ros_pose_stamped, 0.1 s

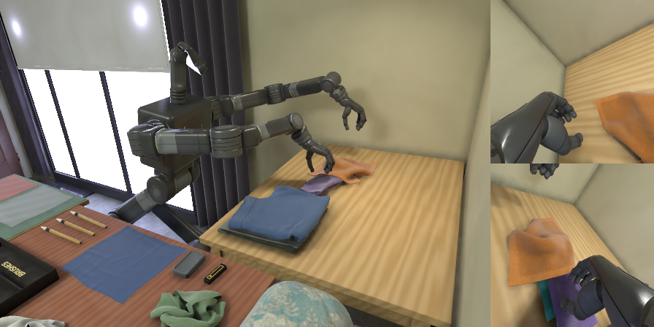R 594 139 850, 1 1 -100, 92 40 2, 36, tips 15 21 124, 21 72 125, 4 73 125, -12 73 121, -27 76 109. L 664 423 937, -3 -1 -100, -95 -30 3, 30, tips 15 -24 124, 21 -69 125, 4 -69 126, -12 -69 121, -28 -72 110. Base. Camera 916 -1047 1413, -44 81 -40, 89 45 -7
right_pose: {position: {x: 0.5941, y: 0.1388, z: 0.8502}, orientation: {x: 0.548, y: 0.837, z: 0.008, w: 0.003}}
right_gripper: {position: 0.0364}
right_thumb: {thumb_x: 0.0153, thumb_y: 0.0212, thumb_z: 0.1241}
right_index: {index_x: 0.0209, index_y: 0.0724, index_z: 0.1253}
right_middle: {middle_x: 0.0039, middle_y: 0.0728, middle_z: 0.1249}
right_ring: {ring_x: -0.0123, ring_y: 0.0731, ring_z: 0.1214}
right_little: {little_x: -0.0271, little_y: 0.0755, little_z: 0.1087}
left_pose: {position: {x: 0.6641, y: 0.4232, z: 0.9371}, orientation: {x: 0.806, y: -0.591, z: -0.006, w: 0.013}}
left_gripper: {position: 0.0302}
left_thumb: {thumb_x: 0.0151, thumb_y: -0.0240, thumb_z: 0.1242}
left_index: {index_x: 0.0206, index_y: -0.0694, index_z: 0.1253}
left_middle: {middle_x: 0.0043, middle_y: -0.0690, middle_z: 0.1255}
left_ring: {ring_x: -0.0124, ring_y: -0.0694, ring_z: 0.1214}
left_little: {little_x: -0.0275, little_y: -0.0716, little_z: 0.1095}
base: {forward: 0.0000, left: 0.0000, turn_left: 0.000}

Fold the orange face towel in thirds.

right_pose: {position: {x: 0.5989, y: 0.1421, z: 0.8428}, orientation: {x: 0.555, y: 0.832, z: 0.001, w: 0.002}}
right_gripper: {position: 0.0365}
right_thumb: {thumb_x: 0.0154, thumb_y: 0.0211, thumb_z: 0.1241}
right_index: {index_x: 0.0214, index_y: 0.0724, index_z: 0.1253}
right_middle: {middle_x: 0.0039, middle_y: 0.0735, middle_z: 0.1250}
right_ring: {ring_x: -0.0123, ring_y: 0.0734, ring_z: 0.1215}
right_little: {little_x: -0.0271, little_y: 0.0753, little_z: 0.1087}
left_pose: {position: {x: 0.6525, y: 0.4284, z: 0.9373}, orientation: {x: 0.821, y: -0.570, z: -0.012, w: 0.020}}
left_gripper: {position: 0.0304}
left_thumb: {thumb_x: 0.0153, thumb_y: -0.0241, thumb_z: 0.1242}
left_index: {index_x: 0.0207, index_y: -0.0698, index_z: 0.1253}
left_middle: {middle_x: 0.0044, middle_y: -0.0697, middle_z: 0.1257}
left_ring: {ring_x: -0.0125, ring_y: -0.0694, ring_z: 0.1214}
left_little: {little_x: -0.0275, little_y: -0.0715, little_z: 0.1095}
base: {forward: -0.0001, left: 0.0000, turn_left: 0.000}
